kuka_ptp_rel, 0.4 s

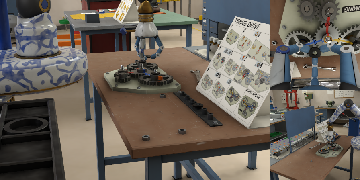R joints -42 39 -33 112 32 39 -65, 474 117 98, 0 -1 -100, 58 82 -1, 29, tips 0 -23 132, 20 10 132, -19 10 132. Torso joints 580. Base. Camera 71 -1472 452, 21 94 -28, 97 -22 -3

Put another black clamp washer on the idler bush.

PTP_REL {A1 -3.41, A2 2.75, A3 1.89, A4 -0.80, A5 1.82, A6 -1.97, A7 3.69}
GRIP(14.0)
